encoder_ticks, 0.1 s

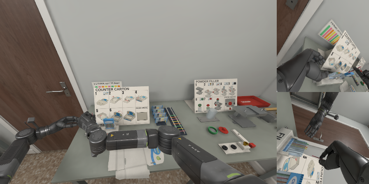R joints 60 -2 -84 89 -22 -59 10, 529 192 1007, 95 -11 -28, 17 96 20, 0, tips 15 39 124, 17 53 126, 6 44 69, -10 41 61, -22 40 55. L joints 39 39 -18 48 120 -70 -1, 566 318 931, -7 -98 -18, -99 5 14, 30, tips 15 -24 125, 21 -69 126, 4 -69 125, -12 -70 122, -27 -72 109. Torso joints 326. Base. Camera 91 -13 1438, 83 -15 -54, -18 -98 1
2728,2028,1092,3058,1800,1379,2159,0,15,39,124,17,53,126,6,44,69,-10,41,61,-22,40,55,2486,2496,1843,2591,3414,1249,2032,30,15,-24,125,21,-69,126,4,-69,125,-12,-70,122,-27,-72,109,326,0,0,2048

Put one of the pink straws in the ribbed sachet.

2746,1964,1036,2962,1774,1390,2156,0,16,44,123,17,48,124,6,44,70,-10,41,61,-22,40,55,2486,2496,1843,2593,3414,1250,2033,29,15,-25,125,21,-69,126,4,-69,125,-12,-70,122,-27,-71,109,326,0,0,2048
